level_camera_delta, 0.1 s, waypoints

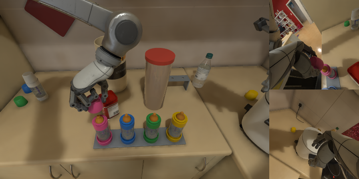R 431 263 301, 0 100 0, 100 0 10, 49, tips 13 18 134, 26 84 135, 7 84 135, -11 44 71. L -131 305 278, -1 100 1, 87 0 49, 42, tips 14 -20 134, 26 -78 135, 7 -78 136, -11 -47 60. Base. Head 10 42. Camera 545, 0 67 74, 100 0 0

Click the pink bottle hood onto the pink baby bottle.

R500500500500500500499t500500500i500500500r500500500 L500504500499500500485t502479495i498511498m500512497r500501500 B500500500 E497500
